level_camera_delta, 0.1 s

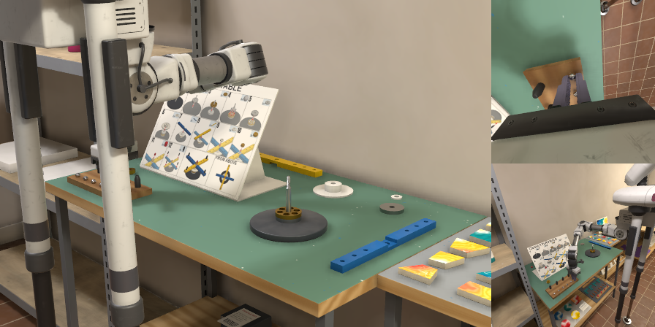R -336 574 1695, -1 100 0, -72 0 -69, 12. Base. Camera 603, 0 29 96, 100 2 0

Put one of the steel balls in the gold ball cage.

R501490500500500500488 B500500500
